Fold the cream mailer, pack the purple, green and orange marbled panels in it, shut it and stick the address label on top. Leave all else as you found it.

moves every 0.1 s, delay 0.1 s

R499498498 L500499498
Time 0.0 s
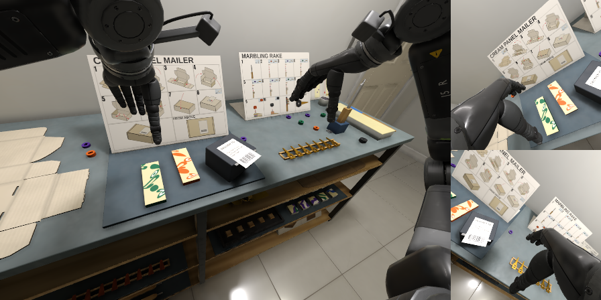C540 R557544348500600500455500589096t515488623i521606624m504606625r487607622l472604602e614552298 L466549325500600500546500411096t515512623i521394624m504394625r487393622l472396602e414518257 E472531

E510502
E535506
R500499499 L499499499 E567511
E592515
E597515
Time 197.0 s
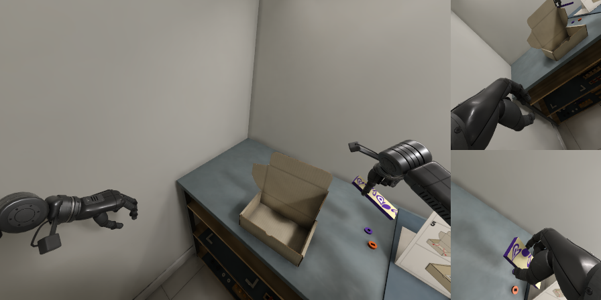C535 R623614353499600500573501568030t519516625i515575625m506546562r490543555l478542550e626586262 L425618324514598515431521430025t515473624i524433625m506434625r490460566l478461560e362560236 E500535

R477499524500494500500i503462486 B500503474
R476499523501495500500 B499502474
R477498522501495500500t502536489i506465488 B499502473
R476499521500494500500t501528493i505473492m500501499 B499502473
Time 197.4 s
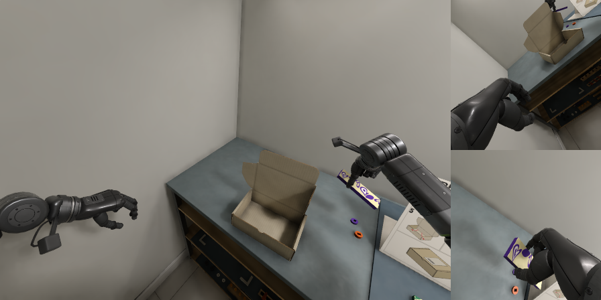C535 R615614362499600500568501574029t517516625i514575625m506545563r490543555l478542550e620588271 L425618324514598515431521430025t515473624i524433625m506434625r490460566l478461560e362559236 E500535

R476499521500494500500t499519496i502481496 B499503473
R474499521500494500500t500520496i500479495 B500503473
R474499521501495500500t500525495i502476494 B500503473
R474499521500495500500t501529493i504472492 B500502473
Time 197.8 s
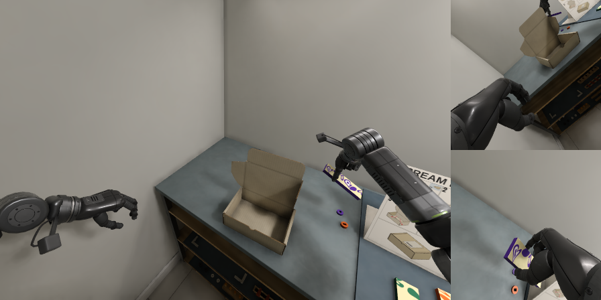C535 R605614371499600500562501579030t516515624i515575625m506546562r490543555l478542550e613589279 L425618324514598515431521430025t515473624i524433625m506434625r490460566l478461560e362560236 E500535

R474500520500494500500t501533492i504469491 B499502473
R474498518501494500500t502536490i505466489m500499501 B499502474
R474499517501494500500t502539488i505463486 B499503474
R473498517500495500500 B500503474
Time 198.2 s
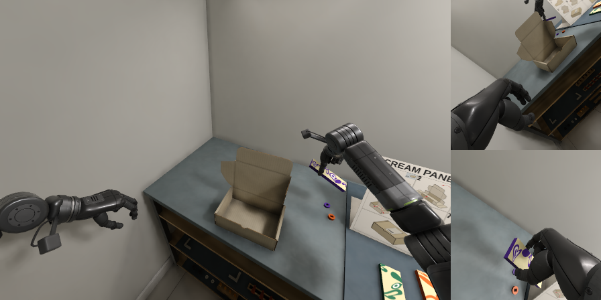C535 R595614379499600500555501583030t516516624i515575625m506545562r490543555l478542550e606589286 L425618324514598515431521430025t515473624i524433625m506434625r490460566l478461560e362559236 E500535

R473499517500495500500t504538488i499462485 B500503473
R472498517500494500500t510538488 B500502474
R473500516501494500500 B499502474
R473499515501495500500t513538488 B499502474
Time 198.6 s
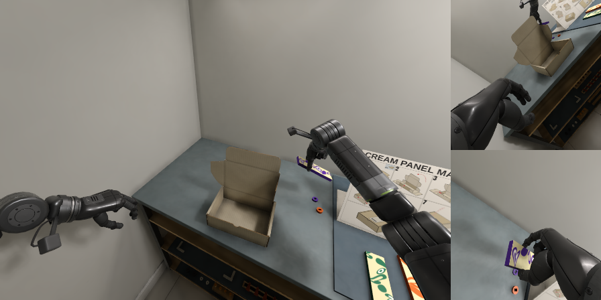C535 R585614386499600499549501587028t510517624i522575626m506545563r490543555l478542550e599588293 L425618324514598515431521430025t515473624i524433625m506434625r490460566l478461560e362559236 E500535

R474499513500495500500 B499503474
R474498513500495500500 B500502475
R473499513500495500500 B500502476
R474499512501495500500e484493511 B500502477
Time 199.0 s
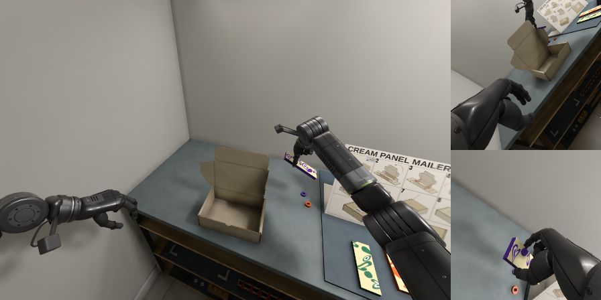C535 R574614392499600499543501590029t518516624i520575626m506545563r490543555l478542550e591587299 L425618324514598515431521430025t515473624i524433625m506434625r490460566l478461560e362559236 E500535

R475498511501495500500 B499503477
R475498510501495500500 B499502477
R475498509500495500500 B499502477
R476499508500495500500 B500502478
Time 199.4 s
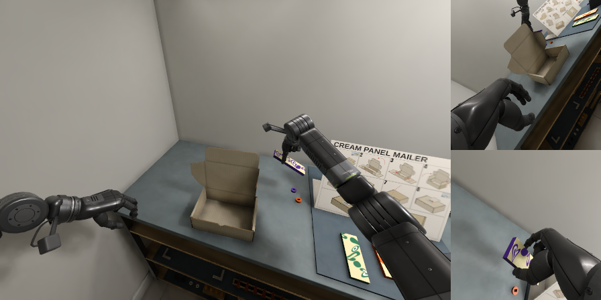C535 R563614397500600500537500593029t519516624i520575626m506545563r490543555l478542550e584585302 L425618324514598515431521430025t515473624i524433625m506434625r490460566l478461560e362559236 E500535

R477499508500496500500 B500502479
R477499508501496500500 B500502480
R478499507500496500500 B499502480
R479499506500496500500 B499502480
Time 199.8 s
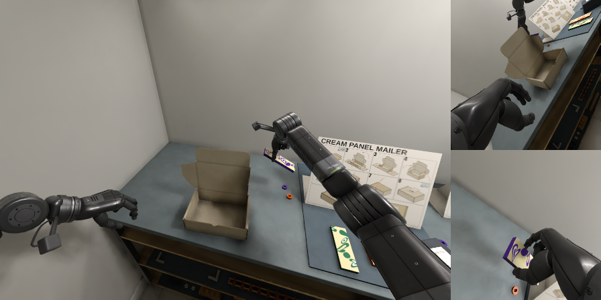C535 R554614400500600500531500595029t519516624i520575626m506545563r490543555l478542550e577583306 L425618324514598515431521430025t515473624i524433625m506434625r490460566l478461560e363559236 E500535

R479498506500496501500 B500502482
R481499505501496500500 B500502483
R481499505501496500500 B500501483
R482499505500497500500 B499501483
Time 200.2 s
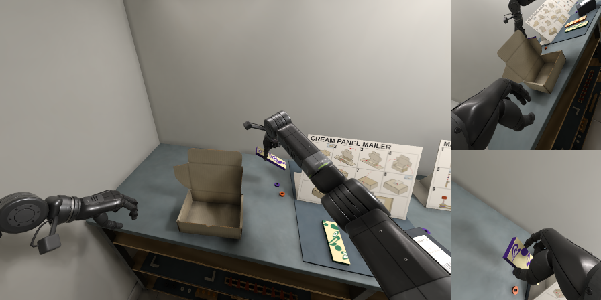C535 R545614403499600500525501597029t519516624i520575626m506545563r490543555l478542550e570580308 L425618324514598515431521430025t515473624i524433625m506434625r490460566l478461560e363559236 E500535

R484498504500497500500 B500501485
R484498503500497500500 B500502486
R484498502501497500500 B500501487
R485499503500497500500 B499501487
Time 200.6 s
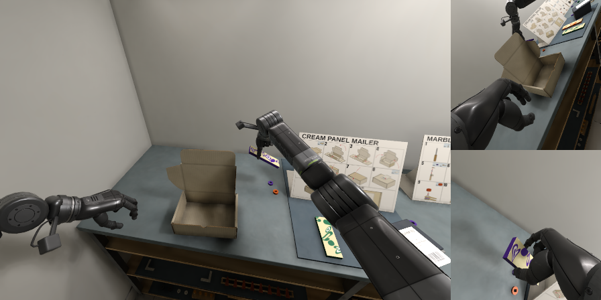C535 R538614405500600500521501598029t519516624i520575626m506545563r490543555l478542550e564578309 L425618324514598515431521431025t515473624i524433625m506434625r490460566l478461560e362559236 E500535

R487499502 B499501488
R489498501500498500500 B500501489
R489498501500498500500 B500501490
R490499501500498500500 B500501491
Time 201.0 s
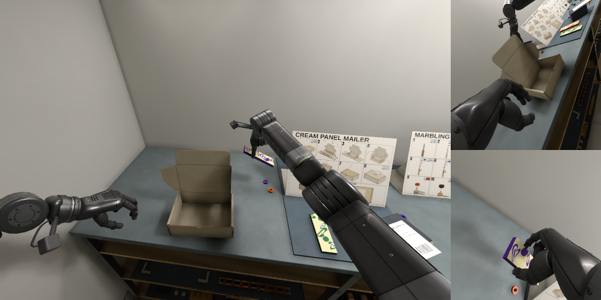C535 R532614406500600499518501598029t519516624i520575626m506545563r490543555l478542550e559576310 L426618324514598515431521430025t515473624i524433625m506434625r490460566l478461560e363559236 E500535

R491499501 B500501492
R492499500501498500500 B500501493
R494498500 B500501494
R496499499 B500500495
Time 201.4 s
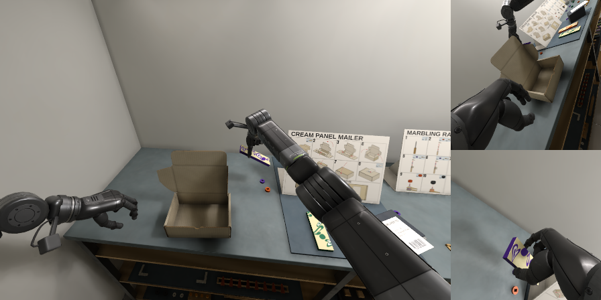C535 R528614407500600499516501599029t519516624i520575626m506545563r490543555l478542550e555574310 L426618324515598515431521430025t515473624i524433625m506434625r490460566l478461560e363559236 E500535

R496498499500499501500 B500500496
R498499500
B500500498
R499499499
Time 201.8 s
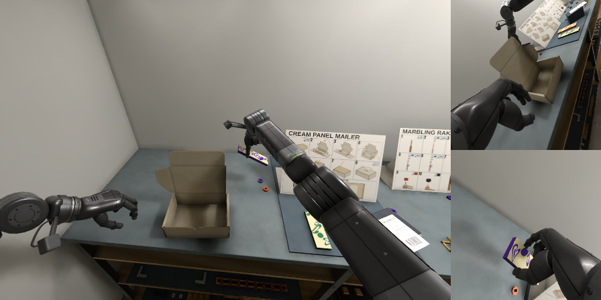C535 R526614408499600500514500599029t519516624i520575626m506545563r490543555l478542550e554574311 L426618324514598515431521430025t515473624i524433625m506434625r490460566l478461560e363559236 E500535

hold
hold
hold
R502499486
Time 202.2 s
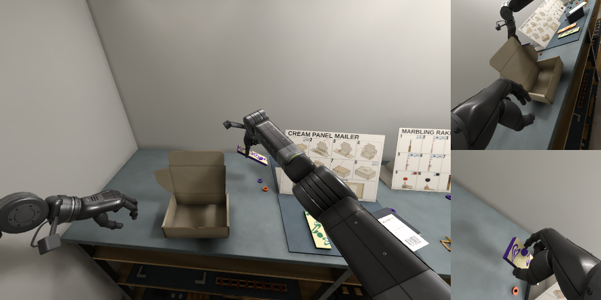C535 R526614408499600500514500599029t519516624i520575626m506545563r490543555l478542550e553574311 L426618324515598515431521430025t515473624i524433625m506434625r490460566l478461560e363559236 E500535

R504499472500499500500
R506501463
R507500457500498500500
R506500448500498500500
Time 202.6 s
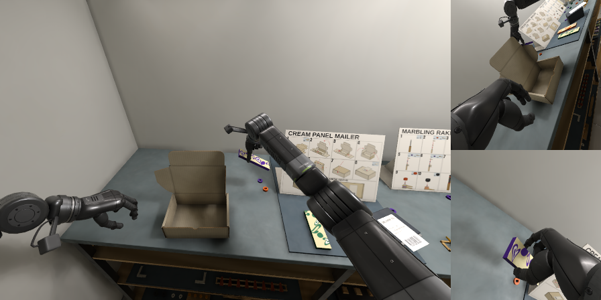C535 R527614398499600500513500599029t519516624i520575626m506545563r490543555l478542550e563583308 L426618324515598515431521431025t515473624i524433625m506434625r490460566l478461560e363559236 E500535

R505501439500498500500
R503501437499498500500e535526478
R500502436499497500500
R496503438
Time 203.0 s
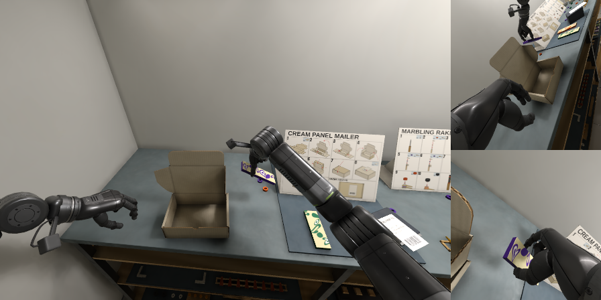C535 R528615376500600501510499599029t519516624i520575626m506545563r490543555l478542550e577595300 L425618324515598515431521430025t515473624i524433625m506434625r490460566l478461560e363559236 E500535

R490505438499497500500
R485505440
R479505444498497500500
R474505453
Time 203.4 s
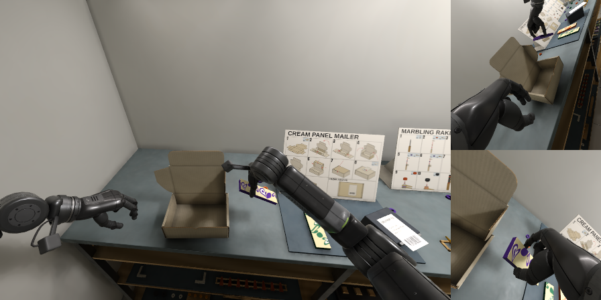C535 R523617353500600501507499600029t519516624i520575626m506545563r490543555l478542550e584603293 L425618324515598515431521431025t515473624i524433625m506434625r490460566l478461560e362560236 E500535

R466505463499498500500e480508502
R459504474
R452503486
R446503495499499500500e459488519
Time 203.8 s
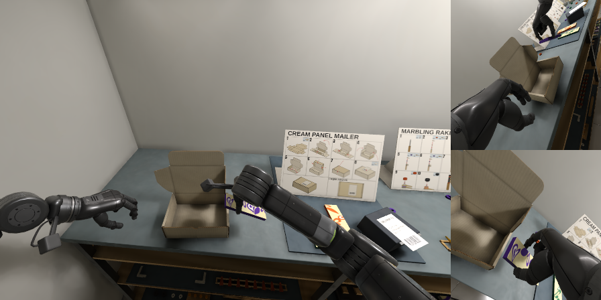C535 R509618340500600501505499600029t519516624i520575626m506545563r490543555l478542550e577607293 L425618324515598515431521430025t515473624i524433625m506434625r490460566l478461560e363560236 E500535

R440503501e460474526
R440502505e461464527
R442504507e459465522
R447506510e458472515
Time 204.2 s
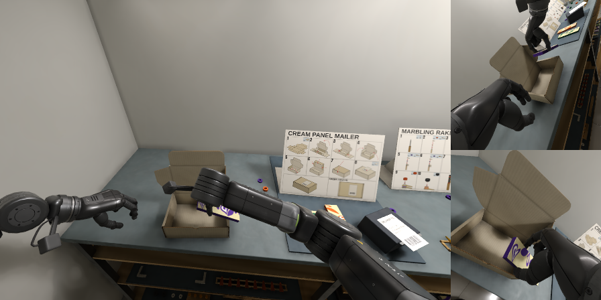C535 R486620340500600500504500600029t519516624i520575626m506545563r490543555l478542550e562600301 L426618324514598515431521430025t515473624i524433625m506434625r490460566l478461560e363560236 E500535

R458515517e466476511
R474524527e479477509
R489533531e490478508
R498538526e494488504
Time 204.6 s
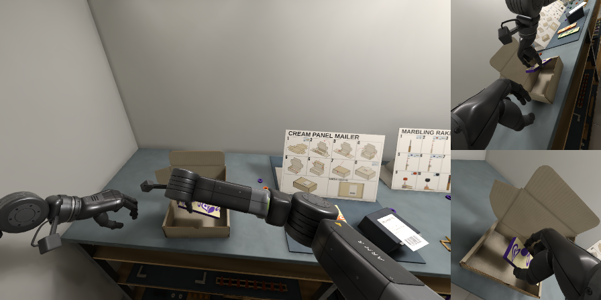C535 R472627348501600500504500600029t519516624i520575626m506545563r490543555l478542550e549589306 L426618324515598515431521430025t515473624i524433625m506434625r490460566l478461560e363560236 E500535

R500539516e494501499
R500538508
R497535503
R495530501
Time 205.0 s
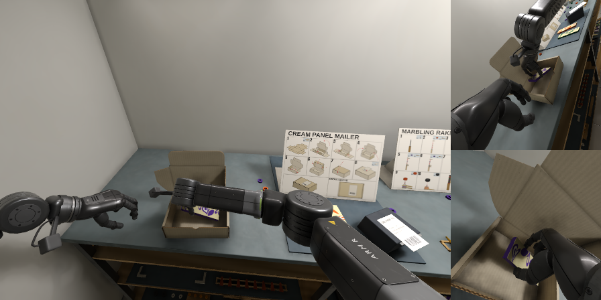C535 R471643354500600500504500600029t519516624i520575626m506545563r490543555l478542550e546587306 L426618324514598515431521431025t515473624i524433625m506434625r490460566l478461560e363560236 E500535

R493524500
R494521499
R494520498
R496519499
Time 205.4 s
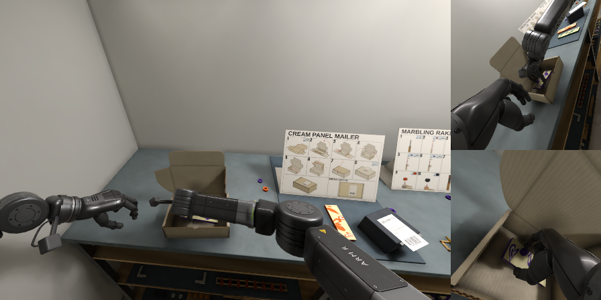C535 R468653354500600500504500600029t519516624i520575626m506545563r490543555l478542550e542593303 L426618324514598515431521430025t515473624i524433625m506434625r490460566l478461560e363560236 E500535

R497515499500500500500
hold
hold
hold
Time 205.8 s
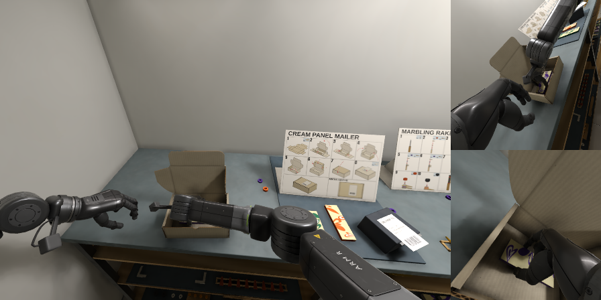C535 R467658354500600500504500600029t519516624i520574626m506545563r490543555l478542550e539595301 L426618324514598515431521430025t515473624i524433625m506434625r490460566l478461560e363560236 E500535

hold
Rt503529493i500469490
Rt501510499i499490498
Rt500499500i500501500
Rt500499500i501502500
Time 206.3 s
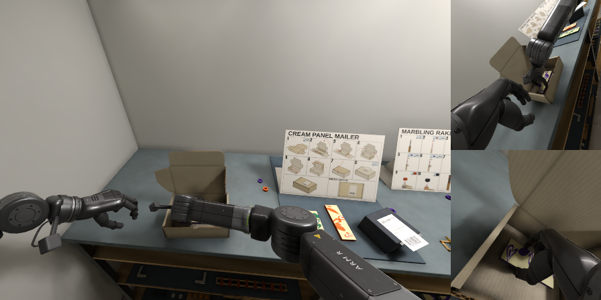C535 R467658354500600500504500600030t520515625i519574626m506545563r490543555l478542550e539595301 L426618324515598515431521431025t515473624i524433625m506434625r490460566l478461560e363560236 E500535

Rt500499500i501502500
Rt500499500i501502500
Rt499495499i500505500m500500502r500499502l500499501
Rt497491499i497510500m500499506r500499504l500499503
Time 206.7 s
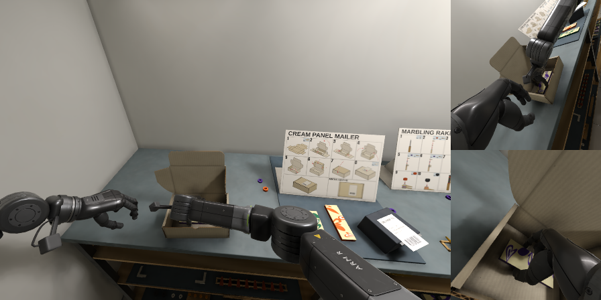C535 R467658354500600500504500600034t519513625i520578626m506545563r490543555l478542550e539595301 L426618324515598515431521430025t515473624i524433625m506434625r490460566l478461560e363560236 E500535

Rt497495500i496507500m500500506r500497505l501497504
Rt497499500i496502499m500500506r500499506l501498505
Rm500500505r500499503l500499503
Rm500499504r500500502l500500502
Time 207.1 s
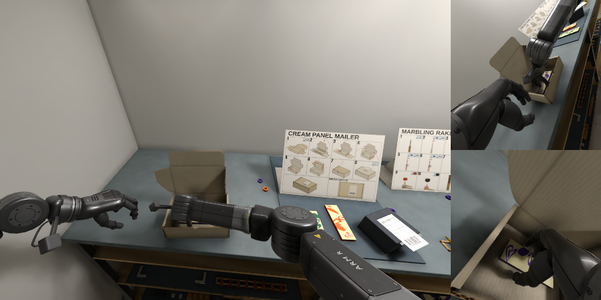C535 R467658354500600500504500600043t516507624i516585625m506544570r490540562l479539555e539595301 L426618324515598515431521430025t515473624i524433625m506434625r490460566l478461560e363560236 E500535

R501497499m500499503r500500502l500500502
R502485498e503492505
R503471496m500500501r500500502l501500502e507486509
R506456492r500500502l501500502e513482511
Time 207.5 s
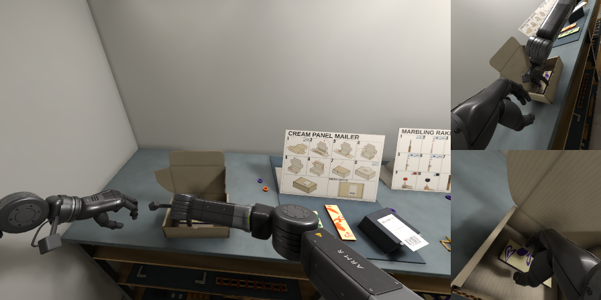C535 R467655354500600500504500600041t516508624i515585625m506543574r490541564l478539558e540594302 L426618324515598515431521430025t515473624i524433625m506434625r490460566l478461560e363560236 E500535

R510449485e517482511
R515452475l500500501e521484510
R521461466500501500500
R532474467500505500500
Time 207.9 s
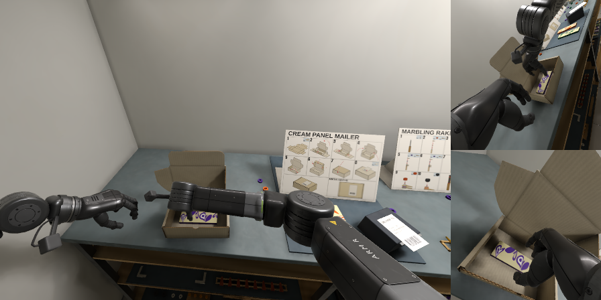C535 R471637347500600500504500600041t516508624i515585625m506543574r490541566l479539559e547588306 L426618324515598515431521431025t515473624i524433625m506434625r490460566l478461560e363560236 E500535

R543483475500510500500
R554491485499514499500
R560495492499517499500e540502496
R563498496499519500500e541501494
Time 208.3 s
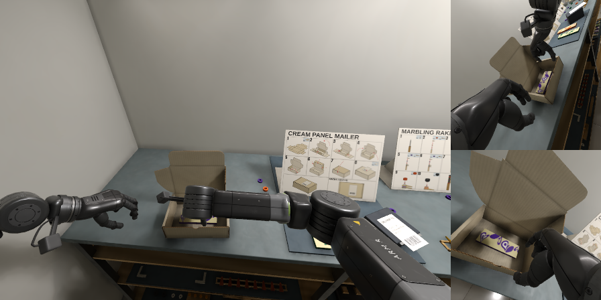C535 R488631339500600501518499598041t516508624i515585625m506543574r490541566l479539560e561588307 L426618324515598515431521431025t515473624i524433625m506434625r490460566l478461560e363560236 E500535

R562497497499520500500e540502492
R560499497499520500500e537504490
R556499498499520499500e535496492
R555500499500520499500e534483495
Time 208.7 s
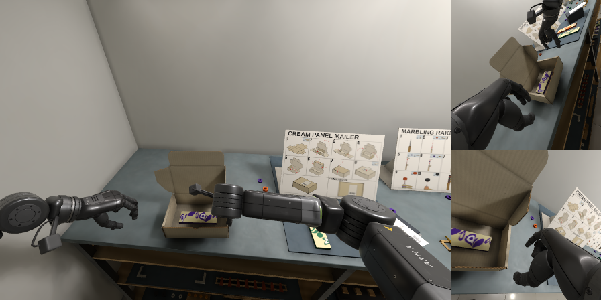C535 R510630338499600500543500590041t516508624i515585625m506543574r490541566l479539560e577589303 L426618324515598515431521430025t515473624i524433625m506434625r490460566l478461560e363560236 E500535

R553500500500520499500e533472498
R550501500500521500500e529470498
R548501500499521500500e526474496
R546500500499521500500e522476495
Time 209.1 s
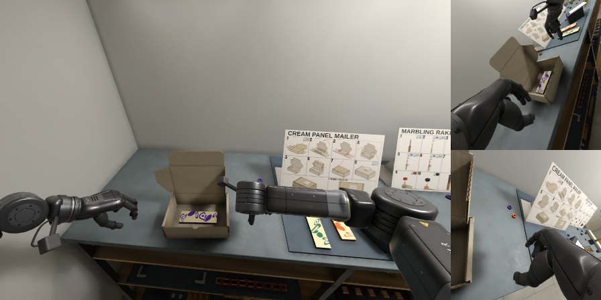C535 R530630338500600501566500575041t516508624i515585625m506543574r490541566l479539560e590580302 L425618324515598515431521430025t515473624i524433625m506434625r490460566l478461560e363560236 E500535

R545501500499521500500e521477494
R545501501500521500500e520476493
R546502501500521500500e519478492
R546501501500521499500e519485490
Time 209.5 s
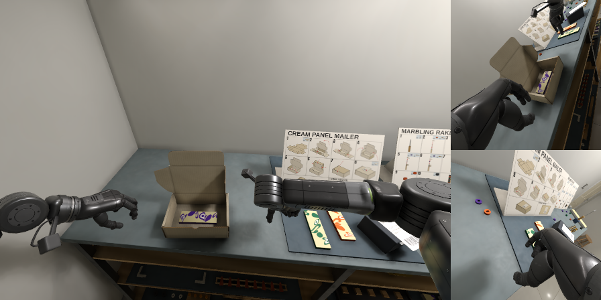C535 R548631338499600501584500554041t516508624i515585625m506543574r490541566l479539560e599571299 L425618324515598515431521431025t515473624i524433625m506434625r490460566l478461560e362560236 E500535

R546502501500521500500e520493487
R546501500500521500500
R546502500500521500500
R546502500499521499500
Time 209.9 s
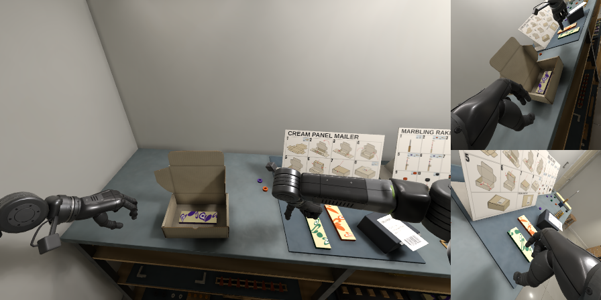C535 R565632339500600501596500528041t516508624i515585625m506543574r490541566l479539560e607567294 L425618324515598515431521430025t515473624i524433625m506434625r490460566l478461560e362559236 E500535

R545501501500521500500
R545501501500521500500
R543502501500520500500
R529501500500513499500e507498493
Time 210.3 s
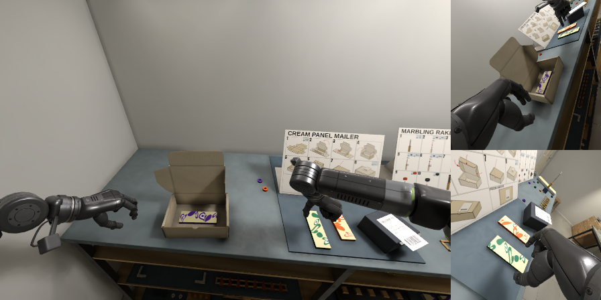C535 R583633339500600500600500499041t516508624i515585625m506543574r490541566l479539560e613568288 L425618324514598515431521430025t515473624i524433625m506434625r490460566l478461560e362559236 E500535

Re503498497
hold
R500499500500500500500
hold
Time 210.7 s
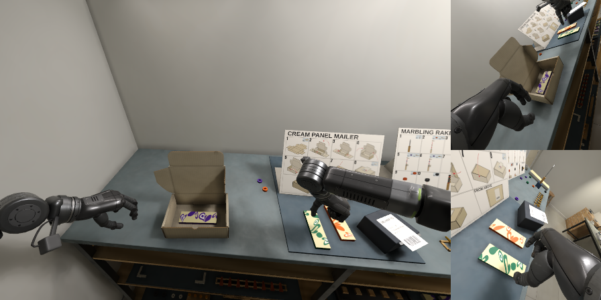C535 R588633339500600500600500491041t516508624i515585625m506543574r490541566l479539560e615568286 L425618324514598515431521430025t515473624i524433625m506434625r490460566l478461560e362560236 E500535

Ri500502501m500500501
Rt499496501i502507501m500501511
Rt499488501i505512501m499515535
Rt500483499i506517499m499537546
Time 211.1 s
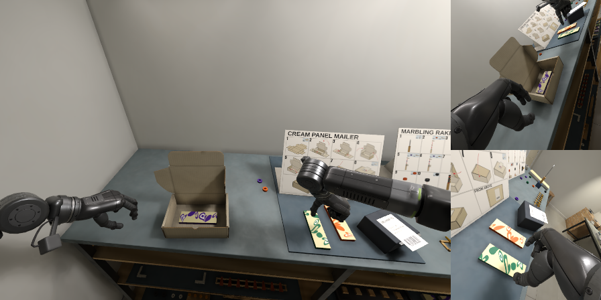C535 R588633339500600500600500491046t515505625i516590626m506543582r490541566l479539560e615568286 L425618324514598515431521430025t515473624i524433625m506434625r490460566l478461560e362560236 E500535

Rt500485498i506511499m501557536
Ri504507498m501542516
Rm501526502
Rm500511499
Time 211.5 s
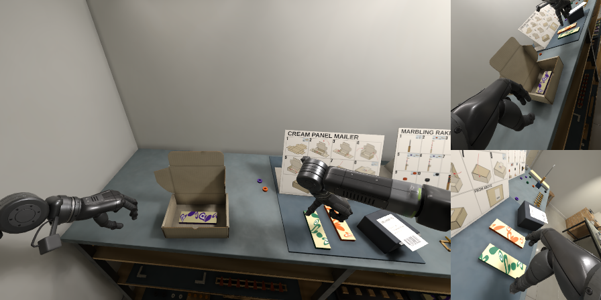C535 R588633339500600500600500491096t515488623i523604625m506597626r490541566l479539560e615568286 L425618324514598515431521430025t515473624i524433625m506434625r490460566l478461560e362560236 E500535

hold
hold
hold
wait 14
R501516504t500507501i500493501m500497500
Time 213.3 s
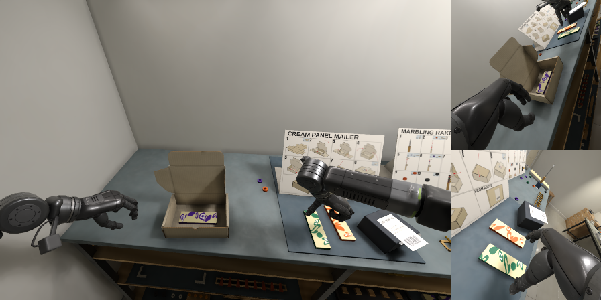C535 R588633339500600500600500491096t515488623i524606624m506606625r490541566l479539560e615568286 L425618324514598515431521430025t515473624i524433625m506434625r490460566l478461560e362560236 E500535

R501531507t500513501i500487501m500491500
R501540507t500515501i500485501m500488500
R501535505t500513500i500487500m500488500e492513505
R501532501t500506500i500494500m500488500e493511504
